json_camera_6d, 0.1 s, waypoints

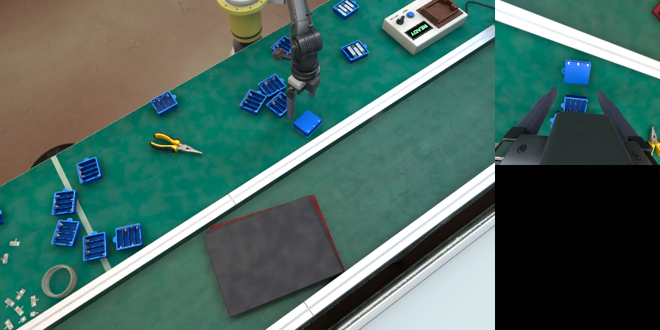R 152 -173 1130, 7 44 89, -69 67 -28, 80. Camera 1786, -8 -44 -89
{"arm": {"position": [0.152, -0.173, 1.130], "rotation": [0.725, 0.594, -0.349, -0.686, 0.671, -0.282], "gripper": 0.080}}

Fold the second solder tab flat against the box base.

{"arm": {"position": [0.152, -0.170, 1.134], "rotation": [0.712, 0.603, -0.358, -0.697, 0.666, -0.265], "gripper": 0.080}}
